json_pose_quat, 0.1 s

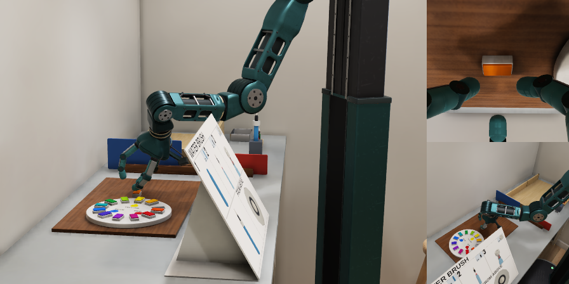R 549 9 56, 47 -19 -86, 72 64 26, 42, tips 0 -29 153, 26 15 153, -25 14 153. Camera 887 1880 567, -28 -94 -21, -96 29 1
{"arm": {"position": [0.549, 0.009, 0.056], "rotation": [0.266, 0.424, 0.866, 0.018], "gripper": 0.042, "thumb": [0.000, -0.029, 0.153], "index": [0.026, 0.015, 0.153], "middle": [-0.025, 0.014, 0.153]}}

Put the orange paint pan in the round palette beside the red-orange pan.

{"arm": {"position": [0.549, 0.009, 0.053], "rotation": [0.265, 0.422, 0.867, 0.018], "middle": [-0.025, 0.014, 0.152]}}
